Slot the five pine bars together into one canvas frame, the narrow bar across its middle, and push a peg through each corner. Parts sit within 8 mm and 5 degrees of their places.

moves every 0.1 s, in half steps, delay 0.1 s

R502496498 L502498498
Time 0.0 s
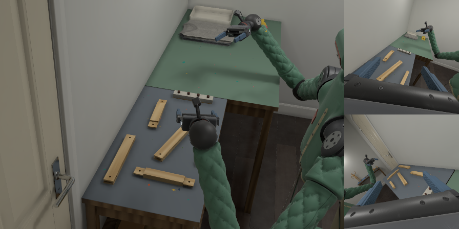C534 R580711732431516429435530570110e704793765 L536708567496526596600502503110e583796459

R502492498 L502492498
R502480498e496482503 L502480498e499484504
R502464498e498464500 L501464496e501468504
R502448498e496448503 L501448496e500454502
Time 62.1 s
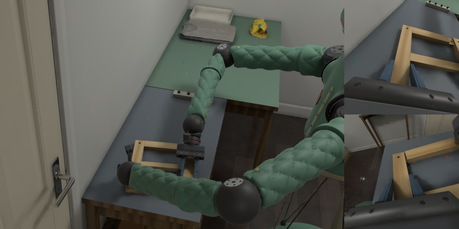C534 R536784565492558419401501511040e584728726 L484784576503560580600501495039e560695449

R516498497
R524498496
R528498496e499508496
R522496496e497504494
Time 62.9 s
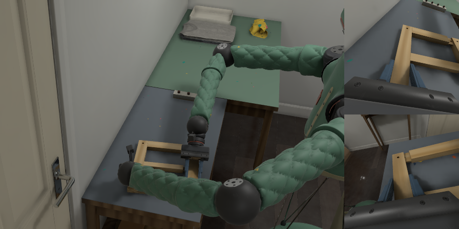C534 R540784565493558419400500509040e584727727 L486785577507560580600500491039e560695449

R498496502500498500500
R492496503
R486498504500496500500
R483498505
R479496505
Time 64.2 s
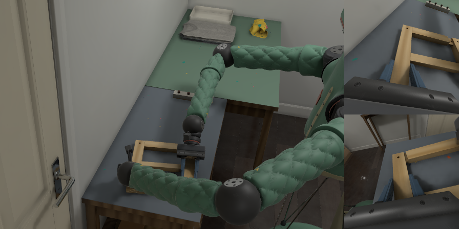C534 R536784566493558419400501509040e584727726 L484785576504560580600501495039e560695449

hold
hold
R504498499
R514496496501498504500
R521496495500500502500e497502494
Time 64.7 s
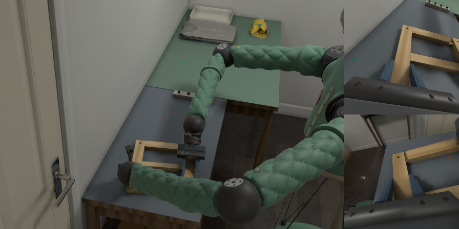C534 R537784565493558419400500509040e584727727 L485785576505560580600501494039e560695449

R523496494e497502494
R518498497e500506498
Re499508496
hold
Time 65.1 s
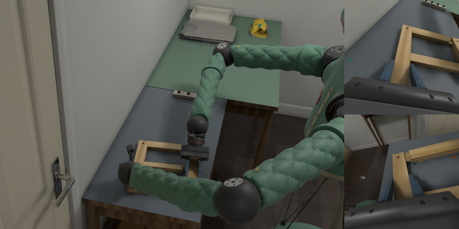C534 R540784565493558419400500509040e583726726 L486785576507560580600500491040e560695449

hold
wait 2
R497496505
R491496506500498500500
R483496507
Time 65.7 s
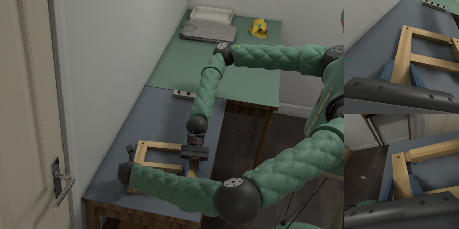C534 R539784565494558419400501508040e584727727 L486785577507560580600500492039e560695449

R481496505
R478498504
R480498501
R488496500
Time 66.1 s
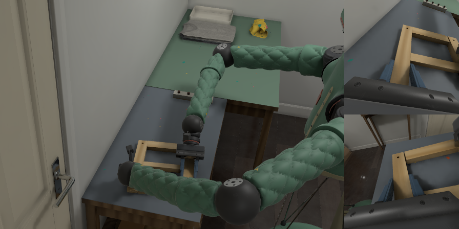C534 R534784565494558419400501508040e583728726 L485785576507560580600500491040e560695449

R496496499500500502500
R502496500
R506496501
R508496501
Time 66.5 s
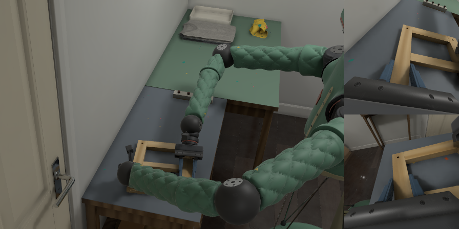C534 R535784565494558419400500508040e583728726 L485785576507560580600500492039e560695449

hold
hold
hold
hold
hold
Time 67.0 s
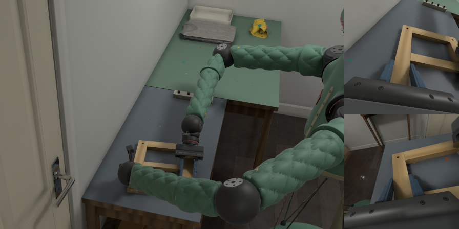C534 R535784565493558419400500508040e583728726 L486785576507560580600500491039e560695449

hold
R504498499
hold
hold
R504498499500500500522 L502496502500500500522
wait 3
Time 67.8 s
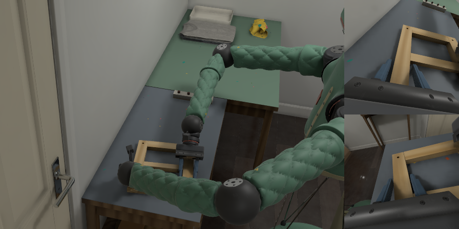C534 R535785565493558419400500508062e583728726 L486785577507559580600500491061e560695449

R503482508e500498502 L503482493
R503456518e505482515 L501454482
R498440539500500500494e513476528 L512438460500500500494
R488444563 L532444436
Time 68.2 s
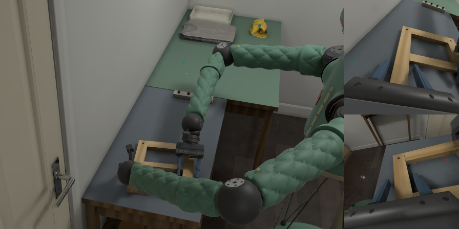C534 R535780567493558419400500508062e584723729 L486780574507559580600500491061e563692445

R479462582 L551462417498500500500
R468478592 L562478409
R462490601 L568490404
R462496601502500500500 L568494404
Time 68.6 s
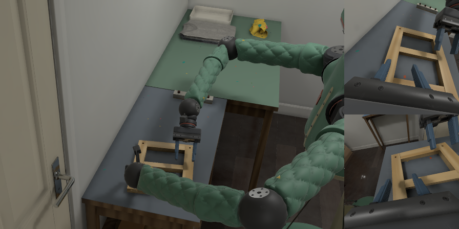C534 R530773584494558419400500508056e594724741 L496773557506560580600501492055e579691430

R462496601 L560500417498500500500e569506448
R462494601 L547510438
R462496603 L529514467
R460496606502502500500 L514510486
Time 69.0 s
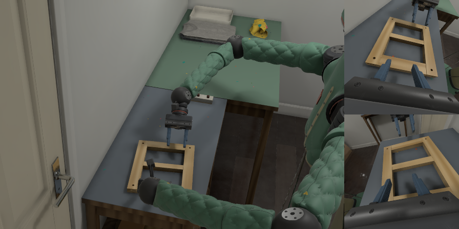C534 R522772605494559419400500508056e604726750 L507774541506561579600501492055e592692420

R466500589e524506520
R478512562e514508510
R489516534
hold
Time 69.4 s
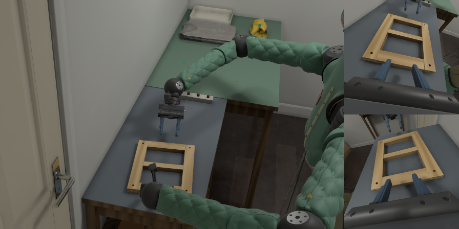C534 R515774621493559420400500509056e609727754 L508775540506561579600501492055e593693420

hold
hold
hold
hold
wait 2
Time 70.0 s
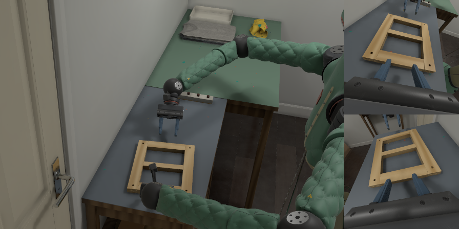C534 R515775622493560420400500509056e609727754 L508775540506561579600501492055e593693420

hold
R502522502 L502520500
R502544500 L504542499
R502552498 L505548503
R501536494 L504532510
R503518491 L502516512
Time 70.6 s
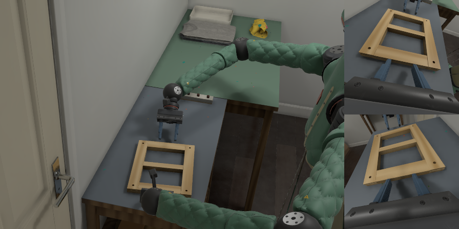C534 R515783621493560420400500509056e609732753 L508783541507561579600500492055e590695422

R503504491 L504504512e474498516
R501496492 L504496510
R501496492 L504496510
L503498508
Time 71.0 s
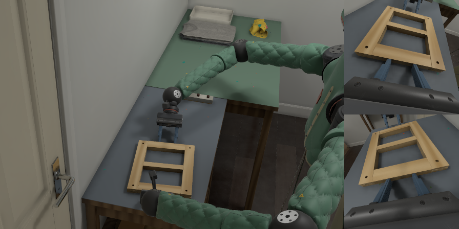C534 R515784620493560420400500509056e608732752 L508785542506561579600501492055e589694423

R503498495
R504498501 L502496500
R504498510 L503496493
L503496491
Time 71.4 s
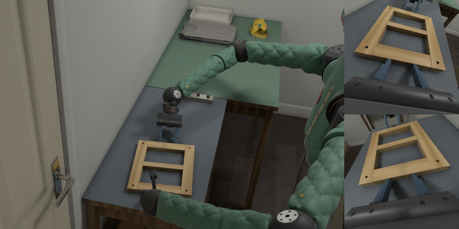C534 R515785620493560420400500509056e608732752 L508785542506561579600501491055e589695422

hold
R502496502
hold
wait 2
R505466503 L528492498
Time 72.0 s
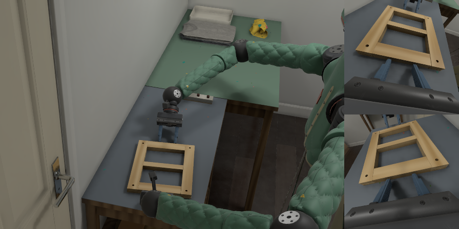C534 R515784621493560420400500509056e609732752 L508785541506561579600501492055e590695422

R508438511500504500480 L554490493
R520436533500516502500 L571486490
R534456559500528502500e554456556 L576486492
R543476580500536500500e574454567 L576486494498500498500
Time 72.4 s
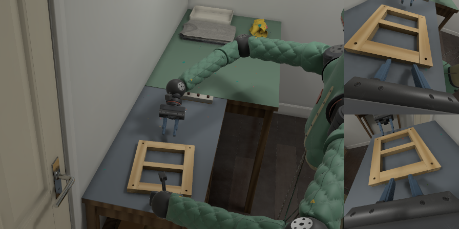C534 R518775627485560421402500519036e615724760 L520783539506561579600501492055e599696416

R544486586500538500500 L574488494
R544494586500538500500 L572488492
R544496584500538500500 L571492490
R546494586500540500500 L572494492
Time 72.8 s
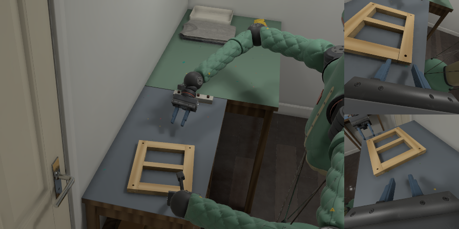C534 R527773644464560429411499545036e633715773 L534781538506561579600500492055e611697410

R548492585500540498500 L568496497
R549494589500540498500 L564500506
R547494588500538500500e592496532 L555502513
R545496588500538500500 L537506526
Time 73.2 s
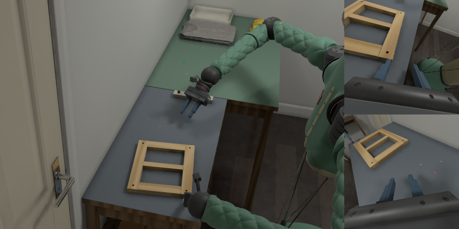C534 R538772664444560443429500570036e654712782 L548782539507561579600500492055e620699407

R545494588500540500500 L520510537
R547496588500540500500 L509512543
R547494588500538500500 L504508540
R549494587500538500500e589490514 L502502526
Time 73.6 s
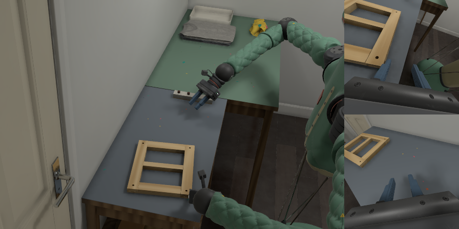C534 R547771682431560460451500587036e675713786 L550784547507561579600500492055e614699409

R551494589500540500500
R551494591500540500500
R549494589500540500500
R549494589500540500500
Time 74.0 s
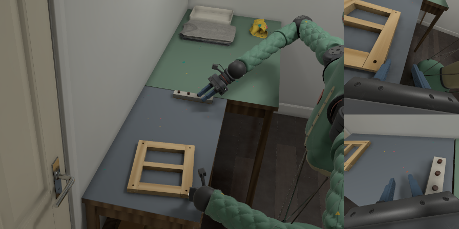C534 R556770699423560479474500597036e694709788 L550784547507561579600500492055e612699410

R548496585500538500500
R540506571502530500500
R528516546502520500500
R514514522500510500500 L502498500
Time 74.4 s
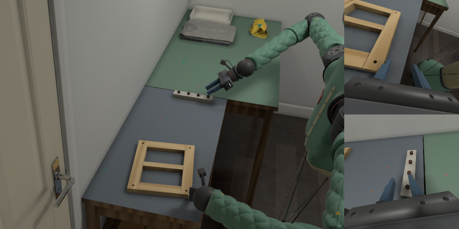C534 R564772713420560496495500600036e705705787 L550784547507561579600500492055e612699410

hold
hold
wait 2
R502498500
hold
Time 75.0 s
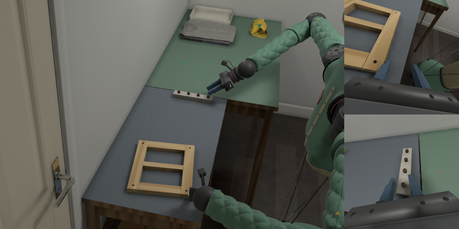C534 R564773714420560497496500600036e706705787 L550784547507561579600500492055e612699410

R500500500 L500498498
hold
hold
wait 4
R500512498
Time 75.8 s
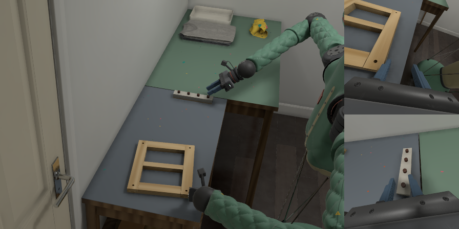C534 R564773714420560497496500600036e706705787 L550785547507561579600500492055e612699410

R499526496
R499530496
R502526500
R502514502
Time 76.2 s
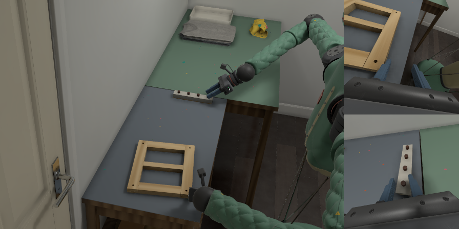C534 R563778713420560497496500600036e704708787 L549785547507561579600500492055e612699410

hold
hold
R502498500500500500464
R502498500
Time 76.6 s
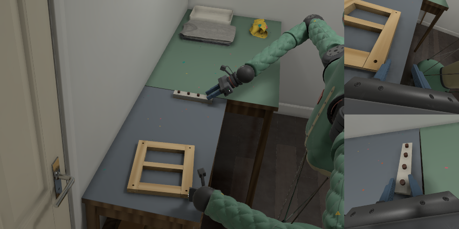C534 R563779713420560497496500600021e703708787 L550785547507561579600500492055e612699410

hold
hold
R502492500
R502468500
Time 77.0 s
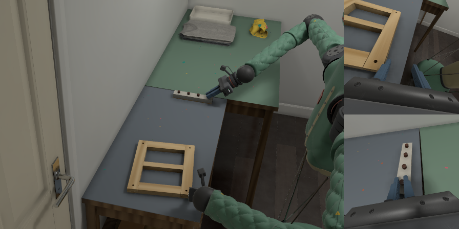C534 R563779713420560497496500600012e704708787 L549785547507561579600500492055e612699410

R499442494
R488440474500496500500
R475452447500492500500e448508502
R460474417500486500500
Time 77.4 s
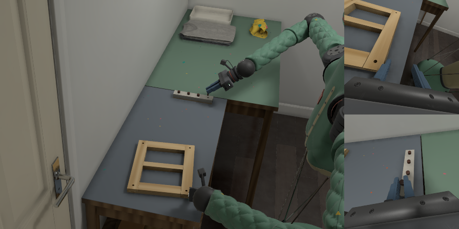C534 R560768706421560494493500600012e700707788 L550784547507561579600500492055e612699410

R450488403500484502500
R446500393500484500500
R446498389500482500500
R448496389500482500500e375546478
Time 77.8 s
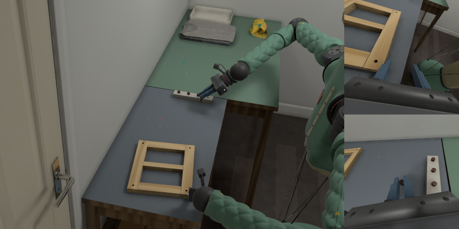C534 R550768687422561486482500598012e678716786 L549785547507561579600500492055e612699410

R450496393500482502500e380540473
R448496391498482502500e377536465
R448498393498484500500e378534459
R448498391500484500500e377530455
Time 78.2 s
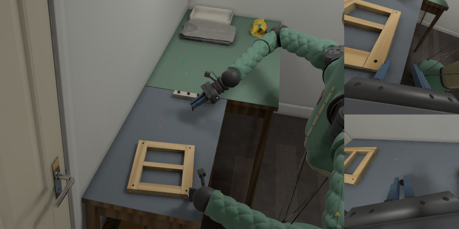C534 R539768665424560476470500596012e655724780 L549785547507561579600500492055e612699410

R448498391500482500500e383528450
R448498393500482500500e388524447
R451496397500482500500e391518441
R448496393500482500500e393518438
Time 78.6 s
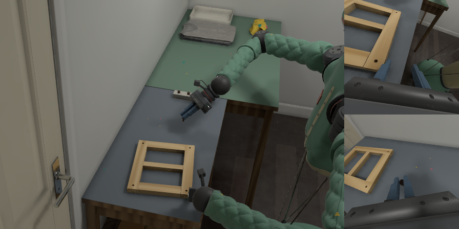C534 R526768640428561466457499590012e631728769 L549785547507561579600500492055e612699410

R449496395498484500500e398514433
R449498395498484502500e402510431
R450496393500482502500e403506427
R451498395500482500500e407504424
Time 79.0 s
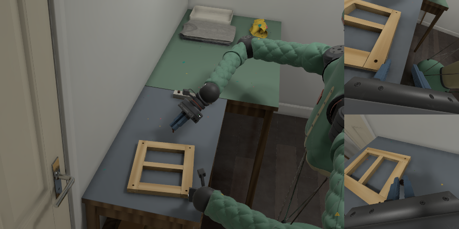C534 R515768618432560458446499584012e612730755 L549785547507561579600500492055e612699410

R451496395500484500500e410500421
R448496393500484500500e414498419
R451496395500482500500e417494412
R450496393498482500500e421490412
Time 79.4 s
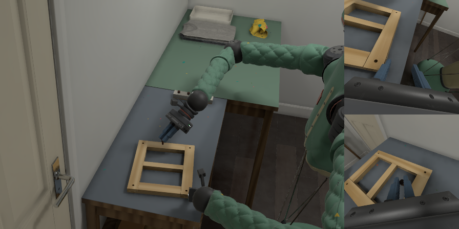C534 R506768598438561451438500578012e594730739 L549785547507561579600500492055e613699410

R451496397498484502500e427488413
R451496395500482502500e428484406
R451496397500482500500e432482404
R449494395500482500500e432478395
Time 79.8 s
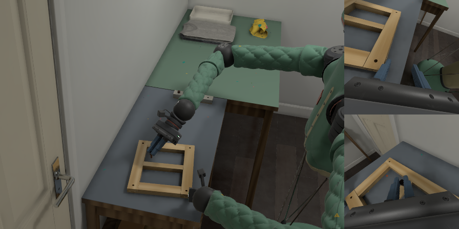C534 R493768573445561442427500569012e580726721 L549785547507561579600500492055e613699410

R451498397500484500500e439476396
R451494397500484500500e445474396
R456500406500486500500e451478397
R469510432498490502500
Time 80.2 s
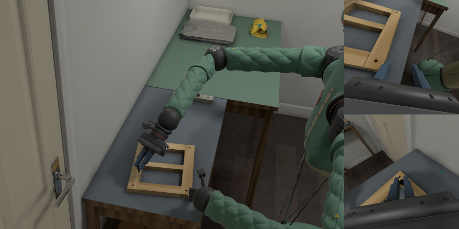C534 R483769552452561437420500560012e569721701 L549785547507561579600500492055e612699410

R484522464498494502500
R496518488
hold
R502498502
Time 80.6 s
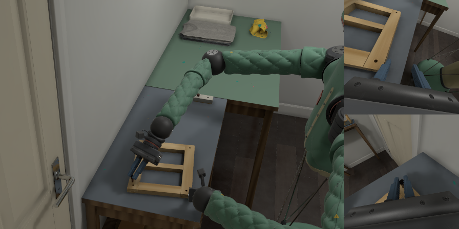C534 R482772550453560435419500559012e567722696 L549785547507561579600500492055e612699410

hold
hold
hold
hold
hold
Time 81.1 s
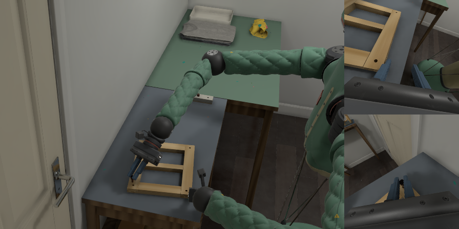C534 R482772550453560436419500559012e567722696 L549785547507561579600500492055e613699410

hold
R505494503
hold
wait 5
R506502499
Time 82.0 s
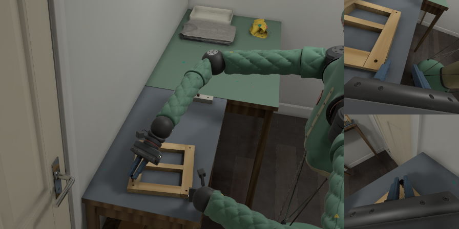C534 R482772550453560436419500559012e567722697 L549785547507561579600500492055e613699410

R508510497
R506512497
R504512497
R504512499
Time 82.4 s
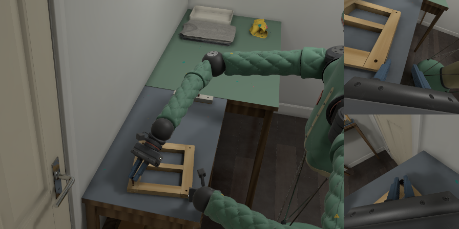C534 R482774549453560436419500559012e568724696 L549785547507561579600500492055e613699410

R504514501
R502518502
R502522502e498508486
R504530501e497510484
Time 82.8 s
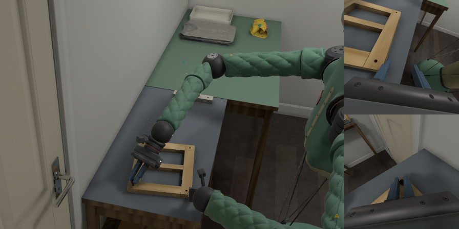C534 R482778549452560435419500559012e568727695 L550785547507561579600500492055e612699410

R502530502e497512484
R502520502e497512484
R504516501e495504485
Re495504485
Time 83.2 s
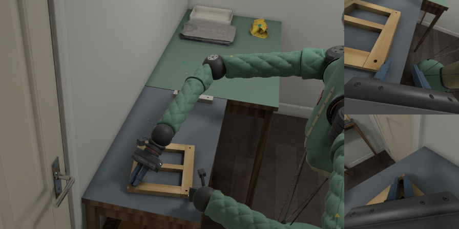C534 R482780549452559435419500559012e568728695 L550784547507561579600500492055e612698410

hold
hold
hold
L498496500
L492496501
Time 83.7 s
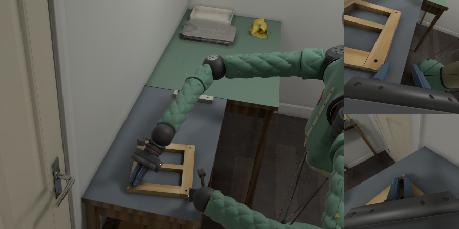C534 R482780549452558435419500559012e568728695 L549785547507561579600500492055e612699410

L488496502
L490496504
L494498503
L496498503
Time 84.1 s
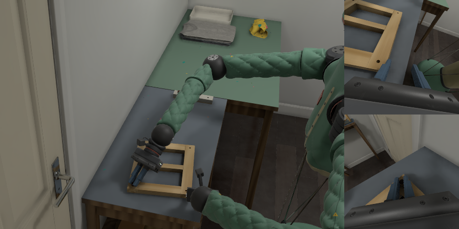C534 R482780549452558435419500559012e568728695 L548785547507561579600499491054e611699411

L504498501
L512498500
L512498500
L510496500
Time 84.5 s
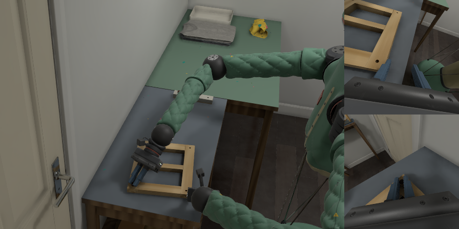C534 R482780549452558435419500559012e568728695 L549785547507561579600500492055e612699410

L504496501
hold
hold
R502508502 L504468501
R502502502 L508438497500498502514
